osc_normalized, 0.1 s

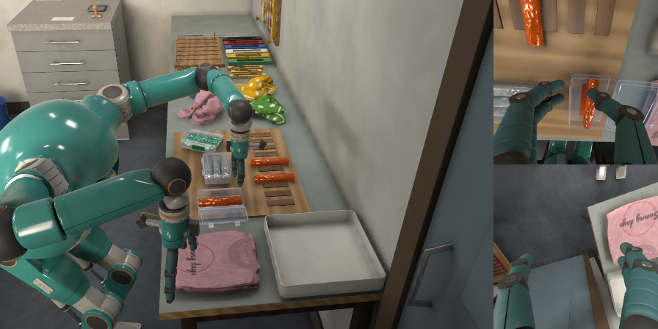R 475 -380 221, 0 0 -100, 0 100 0, 126, tips 0 -75 146, 12 74 147, -12 74 147. L 522 154 91, -1 -1 -100, 26 -96 1, 34, tips 0 26 146, 12 -25 147, -12 -25 146. Base. Camera 695 -1035 933, -10 83 -55, 99 14 2

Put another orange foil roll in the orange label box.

[0.000, 0.000, 0.000, 0.000, 0.000, 0.000, -1.00, 0.000, 0.000, 0.000, 0.000, 0.000, 0.000, 0.000, 0.000, 0.000, 0.110, 0.118, 0.000, 0.000, 0.000, 0.000, 0.47, 0.000, 0.000, 0.000, 0.000, 0.000, 0.000, 0.000, 0.000, 0.000, 0.000, 0.000, 0.000]
